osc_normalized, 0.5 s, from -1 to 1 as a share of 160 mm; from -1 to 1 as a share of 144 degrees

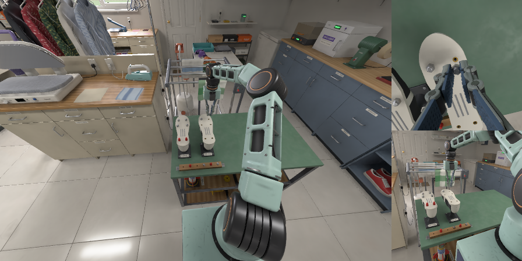R 665 -30 214, 0 0 -100, -5 -100 0, 13. Base. Camera -1 128 782, 67 -6 -74, -9 -100 0

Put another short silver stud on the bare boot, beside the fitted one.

[0.015, 0.005, -0.122, 0.003, 0.000, 0.000, 1.00, 0.000, 0.000, 0.000]
